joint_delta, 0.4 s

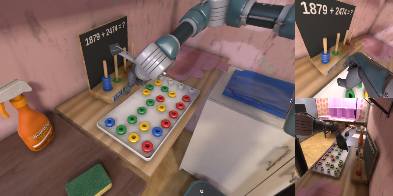R joints 89 6 -106 99 -130 98 -22, 536 94 85, 31 22 -93, 59 -81 1, 27, tips 15 18 125, 15 76 125, 6 43 74, -10 41 66, -21 40 59. Torso joints 688. Camera 170 425 457, 48 -59 -65, -74 -67 6

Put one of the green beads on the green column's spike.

R452501473608459548582500t500500500i500500500m500500500r500500501l500499501 T504
